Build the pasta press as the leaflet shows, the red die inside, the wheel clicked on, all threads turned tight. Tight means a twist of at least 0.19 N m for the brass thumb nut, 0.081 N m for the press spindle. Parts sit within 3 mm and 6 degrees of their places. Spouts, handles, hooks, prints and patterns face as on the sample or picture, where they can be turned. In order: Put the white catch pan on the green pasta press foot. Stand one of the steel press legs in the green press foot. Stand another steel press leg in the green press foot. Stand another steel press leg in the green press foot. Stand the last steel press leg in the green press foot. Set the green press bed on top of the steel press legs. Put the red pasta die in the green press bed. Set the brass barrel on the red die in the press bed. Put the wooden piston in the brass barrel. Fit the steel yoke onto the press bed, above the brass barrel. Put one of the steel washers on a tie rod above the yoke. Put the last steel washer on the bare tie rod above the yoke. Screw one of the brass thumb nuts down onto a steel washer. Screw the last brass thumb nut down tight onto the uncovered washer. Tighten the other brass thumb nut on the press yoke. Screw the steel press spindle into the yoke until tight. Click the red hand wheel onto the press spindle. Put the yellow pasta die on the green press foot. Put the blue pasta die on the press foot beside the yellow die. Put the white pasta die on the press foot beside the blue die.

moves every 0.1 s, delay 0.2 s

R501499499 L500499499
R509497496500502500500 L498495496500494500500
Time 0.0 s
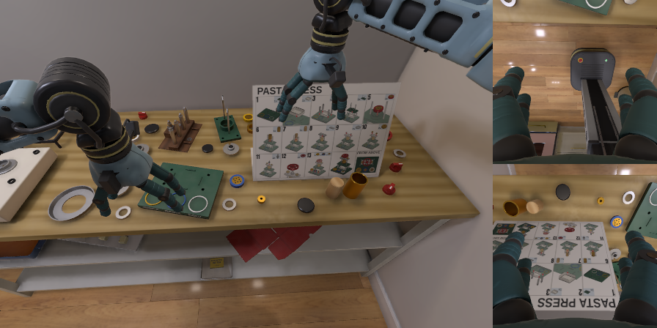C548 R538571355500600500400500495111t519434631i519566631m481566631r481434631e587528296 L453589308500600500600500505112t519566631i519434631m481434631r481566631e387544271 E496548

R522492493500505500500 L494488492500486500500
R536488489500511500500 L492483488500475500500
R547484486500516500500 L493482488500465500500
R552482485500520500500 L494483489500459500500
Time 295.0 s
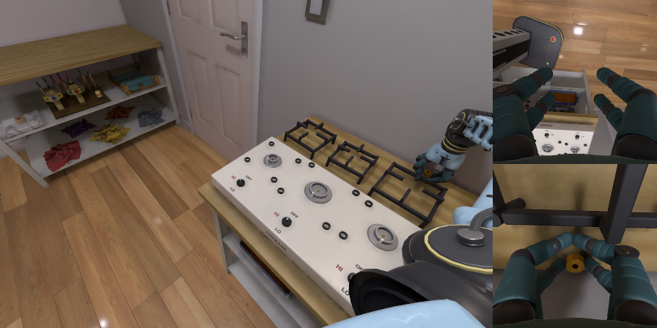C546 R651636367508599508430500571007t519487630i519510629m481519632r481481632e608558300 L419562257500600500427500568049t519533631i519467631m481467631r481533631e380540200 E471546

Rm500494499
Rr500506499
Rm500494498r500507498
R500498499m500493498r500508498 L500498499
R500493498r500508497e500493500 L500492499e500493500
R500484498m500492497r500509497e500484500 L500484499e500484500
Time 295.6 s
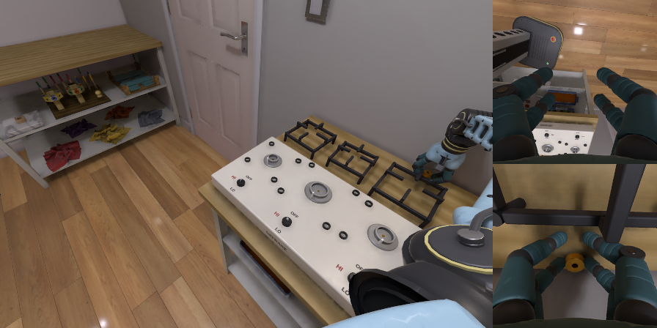C546 R651636367508599508430500571015t519484631i519516631m481519632r481481633e608558300 L419562257500600500426500568049t519533631i519467631m481467631r481533631e380539200 E471546

R500475498e500476500 L499476498e500476500
R500467499m500491497r500509497e501471499 L499470498e500472501
R499467499r500510496e501471499 L499469498e500471502
R499468499m500490497e501472499 L499469498e500472502
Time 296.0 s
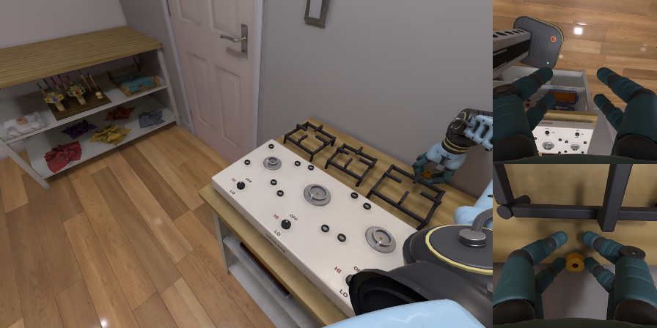C546 R651636366508599508430500571015t519484631i519516631m481519632r481481632e608557300 L418561257500600500427500568049t519533631i519467631m481467631r481533631e380538200 E471546

R499472499m500490496r500511496e500474500 L500473498e500474501
R500473499m500489496r500511496e500474500 L500474498e500474501
R500474499e500474500 L500475498e500474500
R500474498m500488496r500512496e500474500 L499475498e500474500
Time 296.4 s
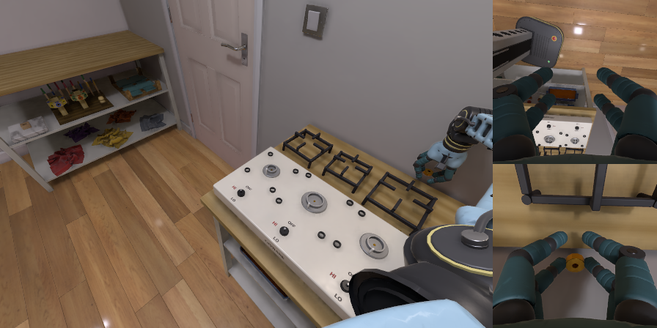C546 R651634367508599508430500571015t519484631i519516631m481519632r481482632e608556300 L418560257500600500426500568049t519533631i519467631m481467631r481533631e380538201 E471546

R499475498e499475501 L499476498e500474500
R499478498m500487495r500512495e498476502 L499479499e500475499
R499485499r500513495e498483503 L500486499e500482499
Rm500486495
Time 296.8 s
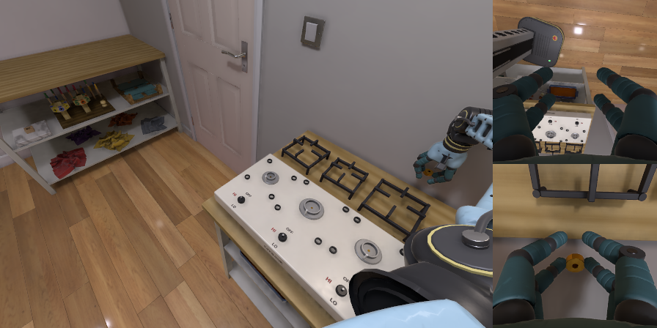C546 R651635366508599508430500571015t519484631i519516631m481519632r481482632e608557300 L418560257500600500427500568049t519533631i519467631m481467631r481533631e380538200 E471546

Rr500514495
Rm500486495
Rm500485495r500515495
hold
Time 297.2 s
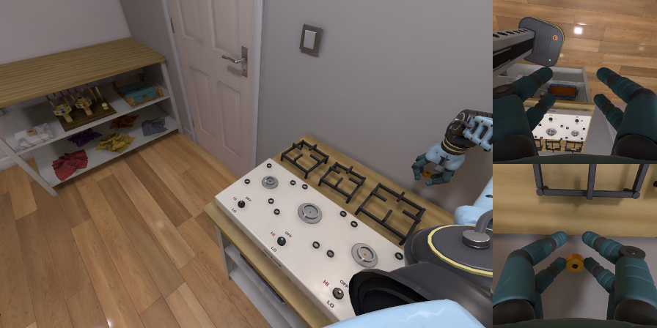C546 R651636366508599508430500571015t519484631i519516631m481518631r481482631e607558300 L419562257500600500426500568049t519533631i519467631m481467631r481533631e380539200 E471546

Rm500485494
R493493496500495500500m500484494r500516494 L499500498
R482486493500487500500
R472478490500477500500r500517494
R467474487501468500500m500483494
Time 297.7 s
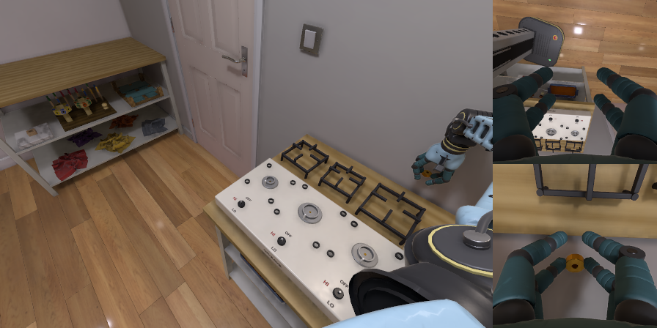C546 R649635366508599508426500567015t519484631i519516631m481518631r481482631e609556297 L418562257500600500426500568049t519533631i519467631m481467631r481533631e380540200 E471546

R465472487500462500500
R464472487500459500500r500518494
R463472488500458501500m500482493r500518493
R464473488500457501500
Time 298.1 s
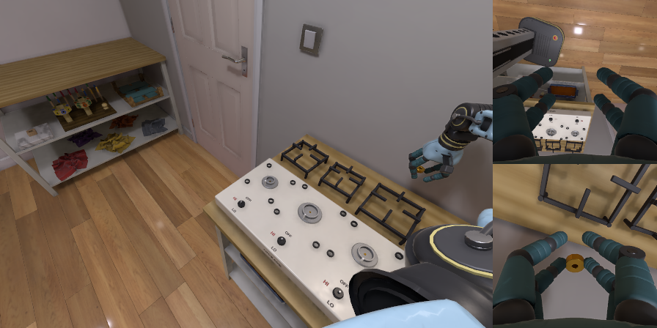C546 R637626362505599511405501532015t519484631i519516631m481518631r481482632e615548286 L418562257500600500427500568049t519533631i519467631m481467631r481533631e380540200 E471546

R464473487499457501500r500519493
R464472487499458500500m500481493
R464472487500458500500
R464473487500458501500e503497485
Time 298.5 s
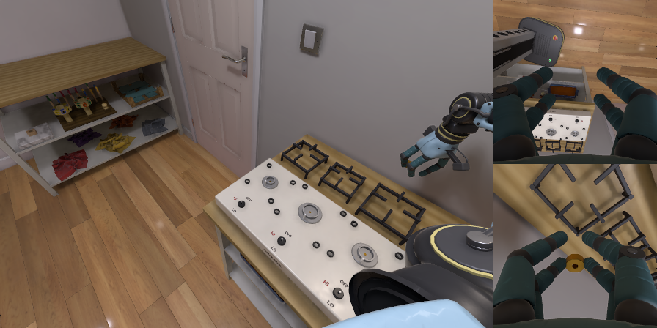C546 R625617359499599511402501483015t519484631i519516631m481518631r481482632e616543279 L419562257500600500426500568049t519533631i519467631m481467631r481533631e380539200 E471546

R464473487500457501500m500480492r500520492
R464473488499458501500
R464472488499459500500
R463471487499461500500m500479492r500521492
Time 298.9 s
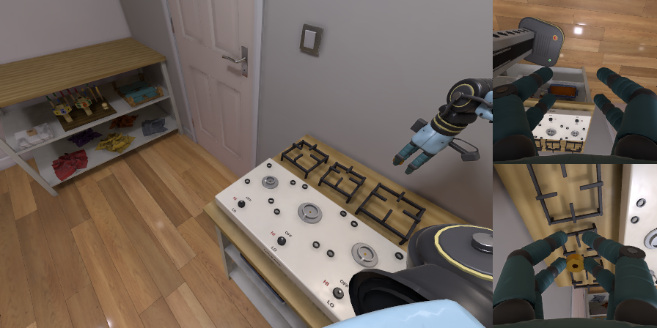C546 R612608355494599509422501438015t519484631i519516631m481518631r481482632e617541274 L419562257500600500427500568049t519533631i519467631m481467631r481533631e380539200 E471546

R469477489500470500500r500521491
R481486493500483501500
Rm500478491
Rr500522491
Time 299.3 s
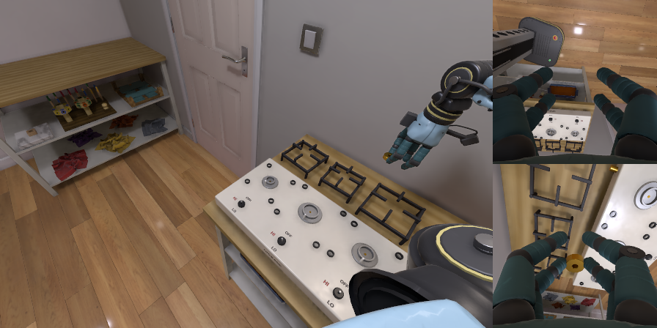C546 R602600352492599506450501413015t519484631i519516631m481518632r481482632e618540273 L419562257500600500427500568049t519533631i519467631m481467631r481533631e380539200 E471546

hold
hold
Rm500477491r500523490
Rm500477490 B499499497
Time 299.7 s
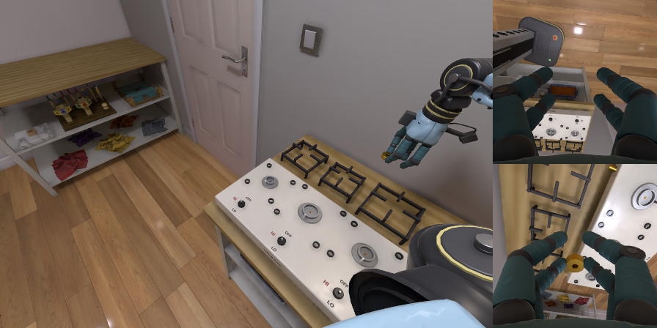C546 R602600352491599506451500413015t519484631i519516631m481518632r481482632e617540273 L418562257500600500426500568049t519533631i519467631m481467631r481533631e380539200 E471546

B494498485
B487495467
Rm500476490 B481493450
R504499496r500524489 B476491439
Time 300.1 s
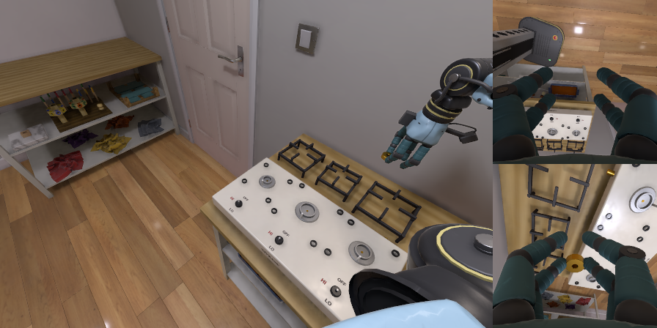C546 R602600351491599505451500413015t519484631i519516631m481518632r481482632e619540271 L419562257500600500426500568049t519533631i519467631m481467631r481533631e381539199 E471546

Rm500476489 B474490434
B474490434
Rr500525489 B477491440
Rr500525488 B481493452
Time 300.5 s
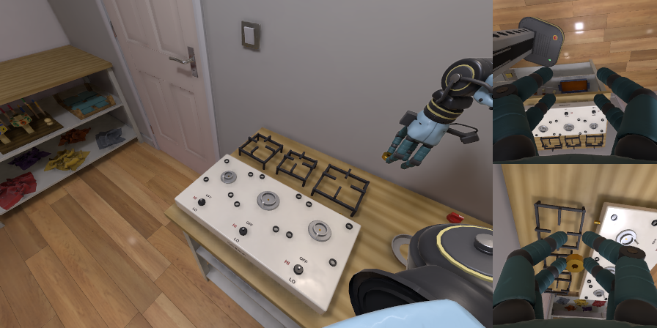C546 R601600351490599506451500413015t519484631i519516631m481517632r481482632e616540272 L419561257500600500426500568049t519533631i519467631m481467631r481533631e379540200 E471546

Rm500475489 B488495468
Rm500475488r500526488 B494498485
B497497488
B494493477
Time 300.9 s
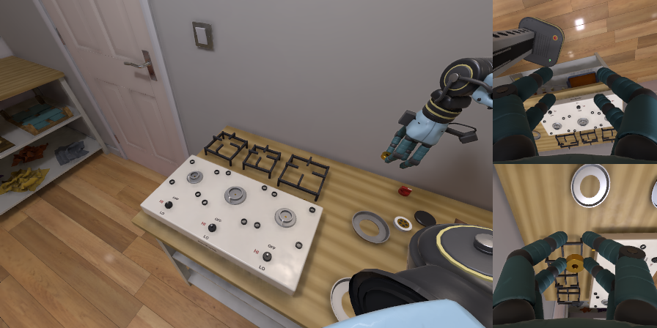C546 R601600352490599506451501413015t519484631i519516631m481517632r481482631e616540273 L418562257500600500427500568049t519533631i519467631m481467631r481533631e379540201 E471546

B488489459
Rm500474488 B483485444
Rr500527487 B480483435
Rm500474487 B479482432
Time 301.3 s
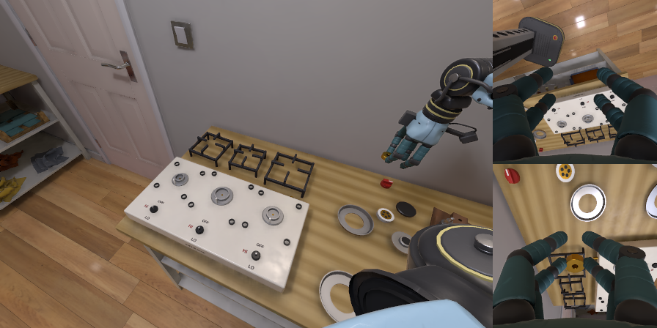C546 R602599351491599505451500413015t519484631i519516631m481517632r481482631e619540271 L419562257501600500427501568049t519533631i519467631m481467631r481533631e381539199 E471546

B479483434
B482485442
Rm500473487 B487488454
B492492471
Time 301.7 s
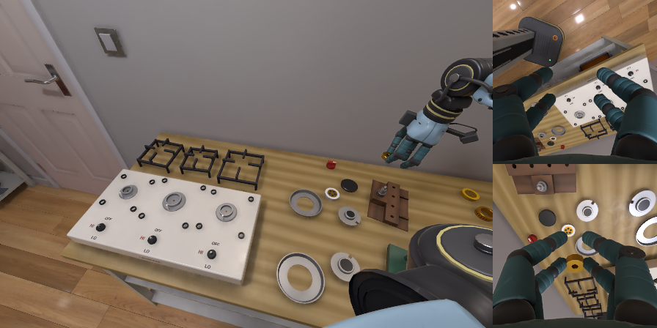C546 R601600351490599506451500413015t519484631i519516631m481517631r481482631e616540273 L418561257500600500427500568049t519533631i519467631m481467631r481533631e379540200 E471546

Rr500528486 B496496486
Rm500473486 B497496488
B495490474
B492483456
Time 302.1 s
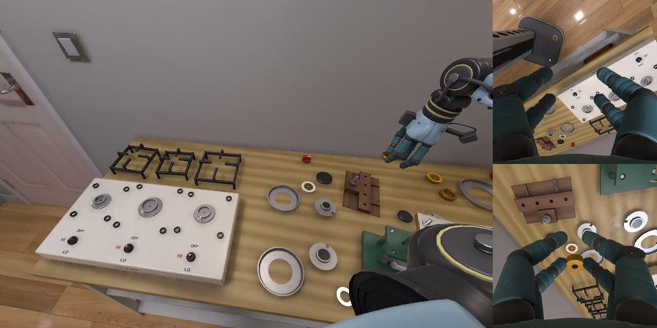C546 R601600351491599506451500413015t519484631i519516631m481517631r481483631e617540273 L418562257500600500426500568049t519533631i519467631m481467631r481533631e380540200 E471546

Rr500529486 B488478442
Rm500472486 B486475434
Rr500529485 B485475432
B487476437
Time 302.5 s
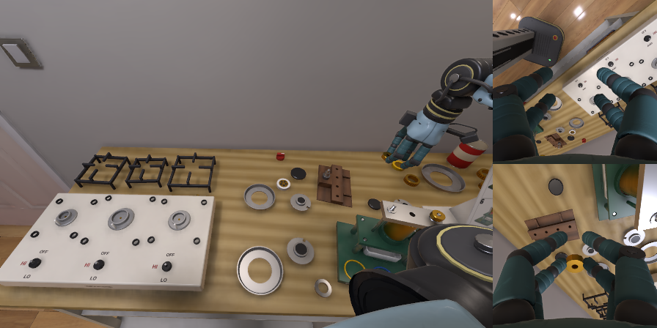C546 R602600351491599506451500413015t519484631i519516631m481517631r481482631e618540272 L419562257500600500427500568049t519533631i519467631m481467631r481533631e380539200 E471546

Rr500530485 B489480447
B492486462
B496493479
Rm500472485r500530484
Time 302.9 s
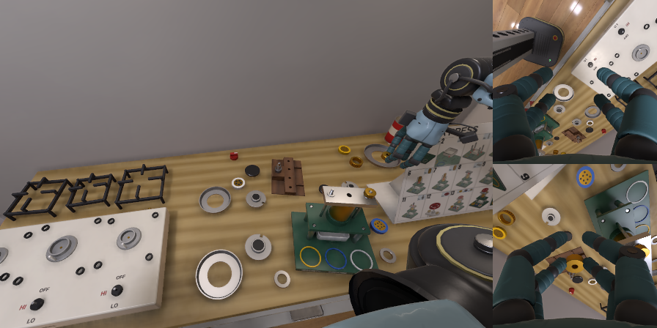C546 R601600351490599506451500413015t519484631i519516631m481517631r481483631e616540272 L418561257500600500427500568049t519533631i519467631m481467631r481533631e378540200 E471546

Rm500471485
Rr500531484
hold
hold
